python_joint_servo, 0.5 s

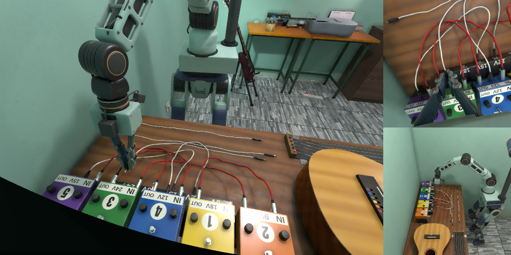R joints 12 47 -7 82 10 44 -18, 621 -178 122, 13 -2 -99, 10 99 -1, 9. Torso joints 397. Base. Camera 908 25 545, -72 -6 -69, -9 100 1
arm.servo_j([0.218, 0.821, -0.130, 1.434, 0.168, 0.763, -0.310])
arm.gripper.move(0.009)
torso.move(0.397)
base.move(0.000, 0.000, 0.000)

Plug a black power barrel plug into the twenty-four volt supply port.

arm.servo_j([0.246, 0.907, -0.103, 1.498, 0.188, 0.597, -0.361])
arm.gripper.move(0.000)
